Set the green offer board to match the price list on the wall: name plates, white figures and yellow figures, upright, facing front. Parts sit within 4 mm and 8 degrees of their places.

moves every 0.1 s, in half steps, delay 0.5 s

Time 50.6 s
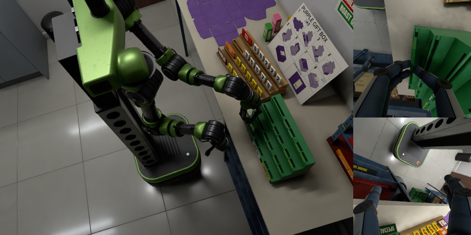C563 R496819374470587539430452553126t500425646i512574647m488574647e430800394 L544804392505595469597503525001t500509645i512491647m488491647e458774455

L497496505
hold
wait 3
L500512500498504500500
L502526500497506503500
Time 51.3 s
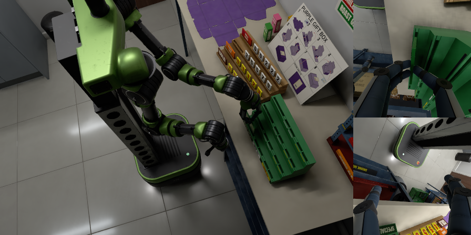C563 R496819374470587539430452553126t500425646i512574647m488574647e430800394 L544804392506595469597503525001t500509645i512491647m488491647e458774455

L502538501
L500536502
L497528505
L494518508500500498500
L495510505501500498500
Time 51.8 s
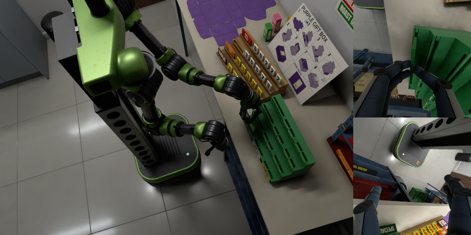C563 R496819374470587539430452553126t500425646i512574647m488574647e430800394 L544805392505595468597503524001t500509645i512491647m488491647e458775456

L497510503503500497500
L498514499506500499500
L497518495508500500500
L497514497
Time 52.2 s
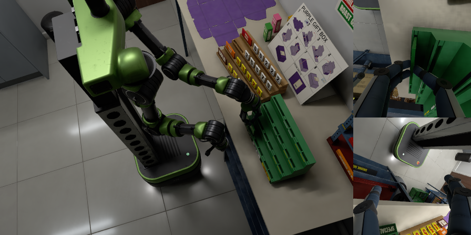C563 R496819374470587539430452553126t500425646i512574647m488574647e430800394 L545811392503595468597505523001t500509645i512491647m488491647e458775457

hold
L498500500502500500500
hold
hold
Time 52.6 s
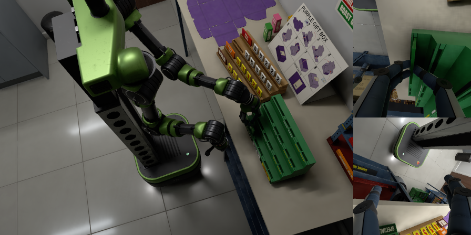C563 R496819374470587539430452553126t500425646i512574647m488574647e430800394 L544813392504595469597503523001t500509645i512491647m488491647e457776457

Lt500488495
Lt500494497i500506497m500507497
L496498501t500499500i500501500m500501500
L496496501t500501500i500498500m500498500
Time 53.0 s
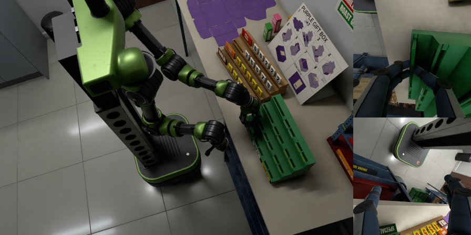C563 R496819374470587539430452553126t500425646i512574647m488574647e430800394 L544815392504596472597503523001t500509645i512491647m488491647e457775456

L496494501t500502500i500497500m500497500
L496482501t500504500i500496500m500496500
L496462501t500504500i500496500m500496500
L497452513t500505500i500495500m500495500
L500452533t500504500
L502464565500498500500
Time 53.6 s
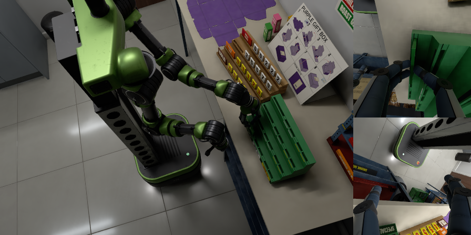C563 R496819374470587539430452553126t500425646i512574647m488574647e430800394 L544814392504596472597502523004t500511646i512489647m488490647e457775456

L504472598500498498500
L504478625501496498500t500501500
L503484639501496498500
L505486645501494498500
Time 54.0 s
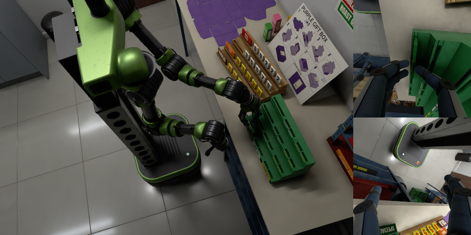C563 R496819374470587539430452553126t500425646i512574647m488574647e430800394 L544809393504596472597502523014t500516645i512485647m488485647e458775455

L505488645501494498500
L507488645501494496500
L505486645501494496500
L505486645503494495500
